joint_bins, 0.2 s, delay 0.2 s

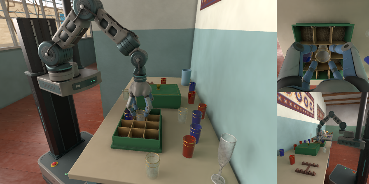R joints 39 -63 40 102 0 39 43, 558 55 97, 0 0 -100, 94 -34 0, 62, tips 0 -40 157, 41 0 157, 0 41 157, -40 0 157. Torso joints 565. Base. Camera 933 -508 481, -52 76 -39, 83 56 -2

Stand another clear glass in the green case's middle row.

125 114 109 144 128 131 145 98 128 128 128 128 128 128 128 128 128 128 128 128 128 128 128 128
